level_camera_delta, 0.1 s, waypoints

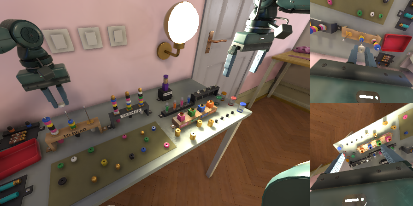R 303 177 436, 0 100 0, -96 0 -30, 110. L -322 259 356, 0 100 1, -85 1 -53, 21. Base. Camera 1209, 0 59 81, 100 0 0

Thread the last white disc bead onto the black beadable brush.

R500500500 L500521499500500500479 B500499500
